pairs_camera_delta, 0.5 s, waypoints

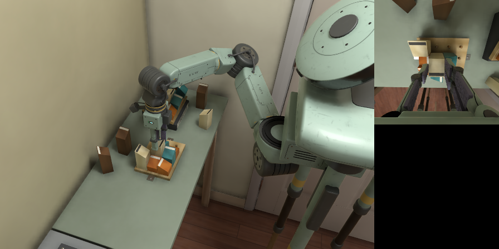R -98 54 1128, -2 73 69, 30 -65 70, 36. Base. Camera 932, 2 -72 -69

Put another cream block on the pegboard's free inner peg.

position x=+0 y=+11 z=+12 rotation rx=+0.0 ry=+0.1 rz=+0.0 grip=-35
